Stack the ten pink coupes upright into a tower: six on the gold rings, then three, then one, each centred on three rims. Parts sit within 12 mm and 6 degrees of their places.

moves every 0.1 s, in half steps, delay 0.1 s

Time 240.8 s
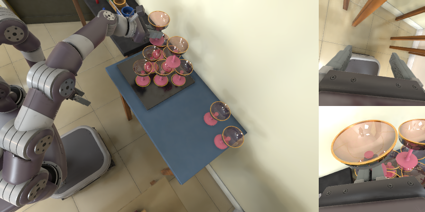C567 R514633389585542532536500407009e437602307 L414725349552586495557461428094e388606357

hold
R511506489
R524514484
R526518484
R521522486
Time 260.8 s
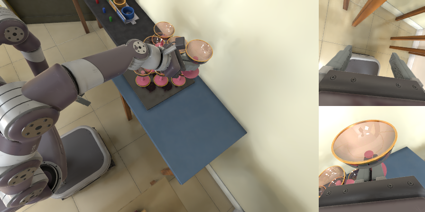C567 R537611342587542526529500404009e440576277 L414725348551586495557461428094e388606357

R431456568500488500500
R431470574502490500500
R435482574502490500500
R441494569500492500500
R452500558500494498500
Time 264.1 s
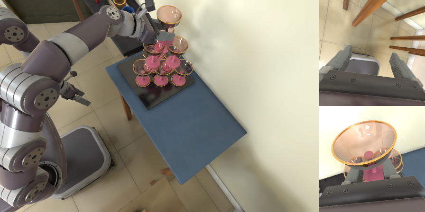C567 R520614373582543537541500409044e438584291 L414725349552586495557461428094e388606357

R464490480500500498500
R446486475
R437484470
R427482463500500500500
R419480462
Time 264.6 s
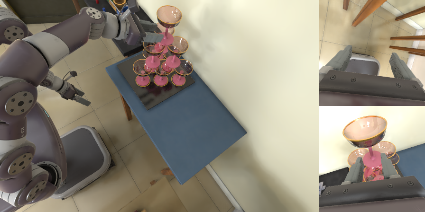C567 R505611366583541537541500409044e428575282 L414725349552586495557461428094e388606357

R419480462
R423482463500500502526
R433484467
R444486473498500500540
R456490478498500500524
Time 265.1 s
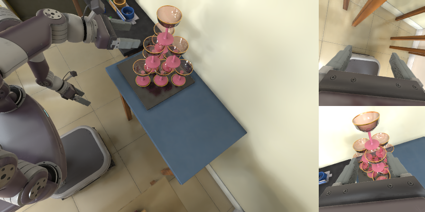C567 R486606357583541538541500409086e418568270 L414725348552586495557461428094e388606357

R467492485
R483496490
hold
R500498498
hold
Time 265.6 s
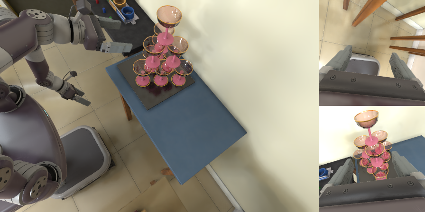C567 R481606355583542538541500409094e416567268 L414725349552586495557461428094e388606357

hold
hold
hold
hold
hold
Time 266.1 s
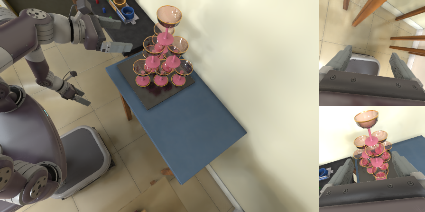C567 R481605355583542537541500409094e416567268 L414725349552586495557461428094e388606357

hold
hold
hold
hold
hold
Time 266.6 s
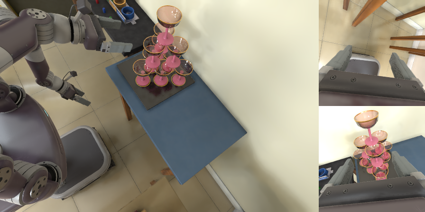C567 R481606355583542537541500409094e416567268 L414725349552586495557461428094e388606357

done
